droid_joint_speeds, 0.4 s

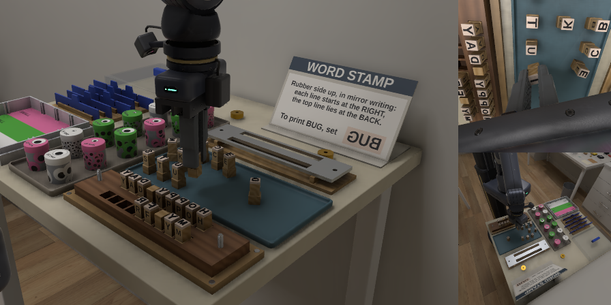R joints 35 34 104 0 42 58, 376 -218 60, 0 0 -100, 100 -5 0, 12. Torso joints 500. Base. Camera -165 -457 333, 86 30 -41, 34 -94 1

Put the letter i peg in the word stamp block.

[0.10, -0.36, 0.37, 0.01, 0.01, 0.31, 0.92, 0.000, 0.000, 0.000, 0.000]
